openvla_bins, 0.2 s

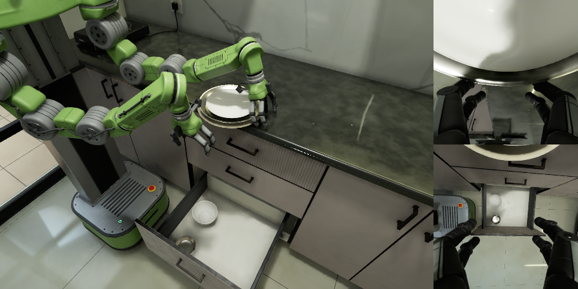R -75 -3 856, 17 58 80, 88 28 -39, 100, tips 18 -58 147, 18 58 147, -18 58 147, -18 -58 147. L 190 -110 956, 33 78 53, 50 -62 61, 75, tips 19 46 147, 18 -45 147, -18 -45 147, -18 45 147. Camera 1515, 0 -70 -71

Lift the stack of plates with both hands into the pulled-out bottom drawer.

128 125 125 128 128 128 203 128 128 128 128 128 128 128 128 128 128 128 128 128 125 125 128 128 128 150 128 128 128 128 128 128 128 128 128 128 128 128
